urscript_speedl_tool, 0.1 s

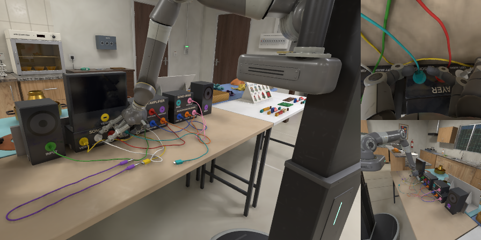R -246 399 919, -38 89 25, -70 -10 -71, 26, tips 0 -26 158, 30 125 156, 0 23 160, -30 125 156. Base. Camera 437, 1 32 95, 100 -4 0

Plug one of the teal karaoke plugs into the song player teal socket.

speedl(in_tool([-0.011, -0.009, 0.007, 0.00, 0.00, 0.00]), a=5)
rq_move(212)
set_thumb([0.000, 0.000, 0.000])
set_index([0.000, 0.000, 0.000])
set_middle([0.000, 0.000, 0.000])
set_ring([0.000, 0.000, 0.000])
set_base([0.000, 0.000, 0.00])
